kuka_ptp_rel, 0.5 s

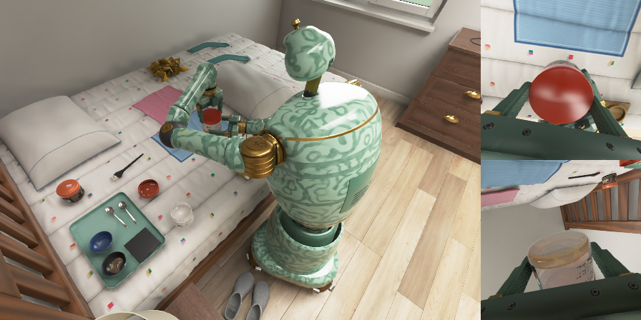R joints 63 18 -83 108 -27 -50 96, 554 116 179, 73 68 -1, -68 73 0, 91. L joints 100 28 -68 99 136 -138 -58, 560 122 234, -1 0 -100, 2 -100 0, 93. Torso joints 125. Base. Camera -158 587 923, 48 -44 -76, -65 -76 2

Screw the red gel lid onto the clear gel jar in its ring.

R: PTP_REL {A1 0.12, A2 0.08, A3 -0.05, A4 0.12, A5 0.18, A6 -0.16, A7 -0.20}
R: GRIP(109.7)
L: PTP_REL {A1 -0.16, A2 0.04, A3 0.18, A4 0.05, A5 -0.36, A6 0.11, A7 -2.19}
L: GRIP(70.0)
